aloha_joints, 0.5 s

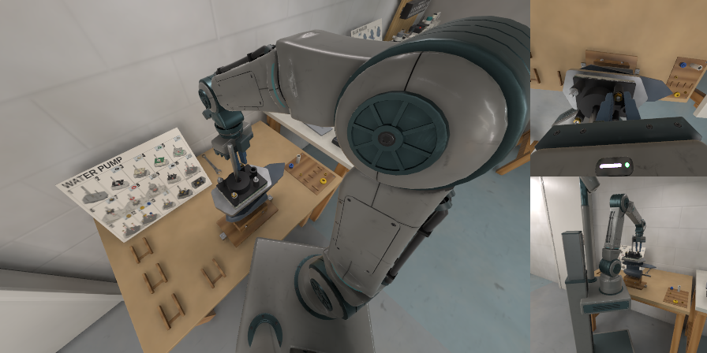R joints -38 9 11 109 -3 69 -13, 332 291 311, -5 -10 -99, 89 -45 0, 19. Torso joints 464. Base. Head 9 55. Camera -5 161 739, 57 9 -82, 15 -99 0
[-0.664, 0.150, 0.191, 1.898, -0.060, 1.204, -0.221, 0.18, 0.464, 0.000, 0.000, 0.000, 0.153, 0.958]

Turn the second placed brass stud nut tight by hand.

[-0.674, 0.152, 0.154, 1.893, -0.009, 1.208, 0.142, 0.09, 0.464, 0.000, 0.000, 0.000, 0.153, 0.958]
